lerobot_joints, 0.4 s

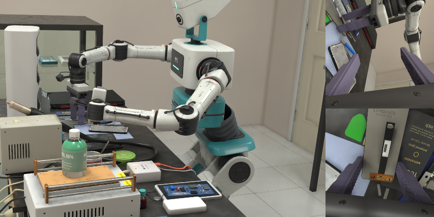R joints 90 13 -92 65 91 -89 32, 558 -69 16, 0 0 -100, 34 -94 0, 71. L joints 57 51 -55 78 151 -78 -3, 489 137 156, -11 -99 -12, -15 -10 98, 86. Torso joints 206. Base. Camera 663 1941 646, -22 -94 -27, -97 22 5
{"right_j1.pos": 90.4, "right_j2.pos": 13.0, "right_j3.pos": -92.0, "right_j4.pos": 64.6, "right_j5.pos": 91.3, "right_j6.pos": -88.6, "right_j7.pos": 31.6, "right_grip.pos": 55, "left_j1.pos": 57.3, "left_j2.pos": 51.5, "left_j3.pos": -55.5, "left_j4.pos": 77.6, "left_j5.pos": 151.3, "left_j6.pos": -77.6, "left_j7.pos": -3.3, "left_grip.pos": 67, "t1.pos": 206.1, "forward.pos": 0.0, "left.pos": 0.0, "turn_left.pos": 0.0}

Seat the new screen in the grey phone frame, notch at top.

{"right_j1.pos": 90.4, "right_j2.pos": 12.9, "right_j3.pos": -92.0, "right_j4.pos": 64.6, "right_j5.pos": 91.3, "right_j6.pos": -88.6, "right_j7.pos": 31.6, "right_grip.pos": 51, "left_j1.pos": 49.2, "left_j2.pos": 51.5, "left_j3.pos": -49.0, "left_j4.pos": 80.5, "left_j5.pos": 154.4, "left_j6.pos": -77.2, "left_j7.pos": 2.2, "left_grip.pos": 67, "t1.pos": 205.9, "forward.pos": 0.0, "left.pos": 0.0, "turn_left.pos": 0.0}
